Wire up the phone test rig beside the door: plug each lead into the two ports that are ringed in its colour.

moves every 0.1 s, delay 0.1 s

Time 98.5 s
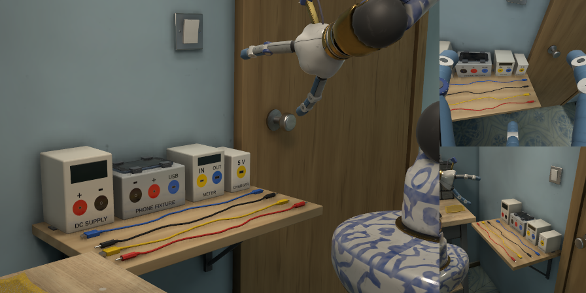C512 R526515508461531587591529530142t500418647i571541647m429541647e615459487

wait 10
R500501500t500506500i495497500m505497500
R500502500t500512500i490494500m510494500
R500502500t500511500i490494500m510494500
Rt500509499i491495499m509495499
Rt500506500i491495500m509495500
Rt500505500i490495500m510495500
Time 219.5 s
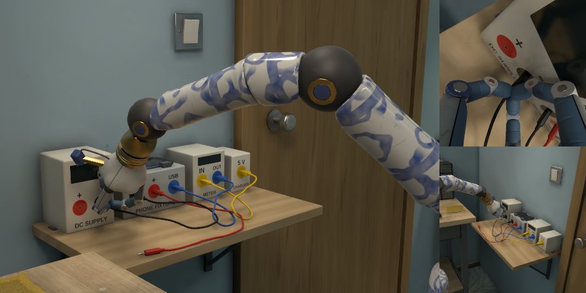C512 R439586528460577549543469585001t500490633i504503630m491505633e534517462

hold
R496501506
R496501505
R497501504t500507496i497498498m509495494
R498501504t500502498i502501501m503498497
R499501503t500495499i508504502m497502499
R500500501t500498500i506503503m499500500
R502498499t500493500i511507504m494503500
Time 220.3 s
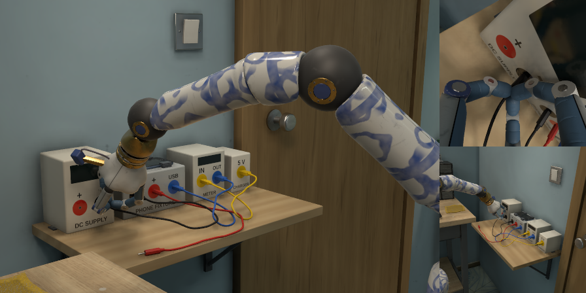C512 R439586529460577549543469584005t500488632i507504630m490506632e535517462

R505493495t500497500i505503502m497502500
R507484492t500496500i504503500m496503500
R509478490t500498500
R508478490m498501500
R507482493
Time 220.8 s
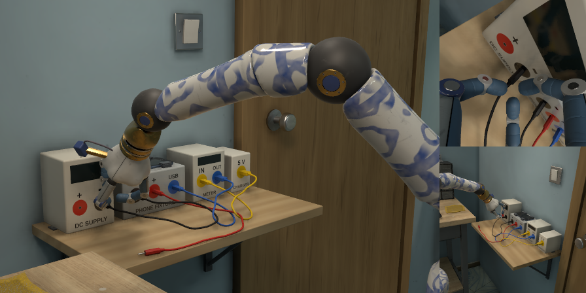C512 R442579525459577549543469584018t500483632i515509632m485509633e540512459

R503490496
hold
R500500500
hold
R501500500
R503501497500496500500
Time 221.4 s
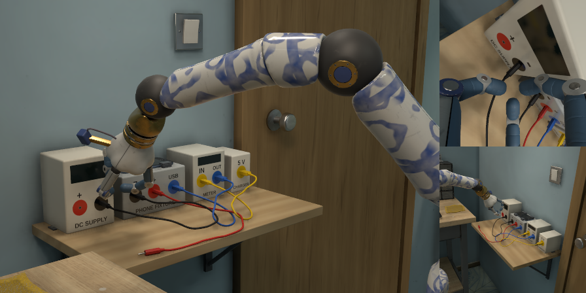C512 R443575523460577549543469584019t500483632i515509632m485509633e541511458

R507501494500491499500
R514502490499484499500
R519504485499478499500
R524504480499472499500
R526505477499468498500
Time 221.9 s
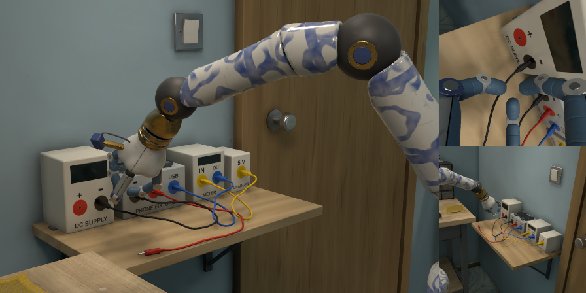C512 R449577518449578537519468593019t500482632i515509632m485509633e554502464

R527505476499466498500
R527505476499465498500
R526506477499464497500
R525509478499465497500
R522513479498466498500
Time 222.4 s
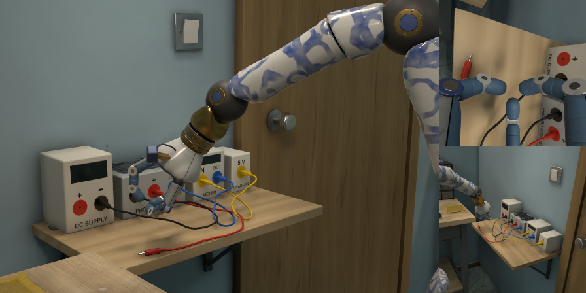C512 R463580504440580502460468586019t500482632i515509632m485509633e570496475

R518516483498468498500
R513518488499474498500
R508519492499481499500
R504515496499488499500
R502511499499494499500
